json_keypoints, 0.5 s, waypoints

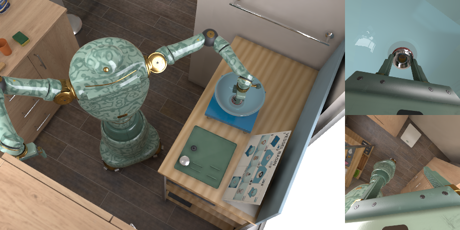R 344 -454 373, 0 0 -100, 0 -100 0, 110. L 301 645 142, 0 0 -100, 85 -53 0, 47. Base. Camera 971 -50 1808, -38 17 -91, 36 93 2
{"right": {"points": [344.3, -453.5, 493.5, 344.2, -388.5, 373.4, 344.5, -518.5, 373.5]}, "left": {"points": [300.6, 644.8, 261.5, 329.0, 627.1, 141.5, 272.1, 662.7, 141.6]}, "base": [0.0, 0.0, 0.000]}

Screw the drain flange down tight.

{"right": {"points": [344.7, -453.6, 493.3, 344.6, -388.6, 373.3, 344.9, -518.6, 373.3]}, "left": {"points": [299.9, 644.6, 261.1, 335.0, 623.5, 141.1, 264.7, 665.9, 141.2]}}
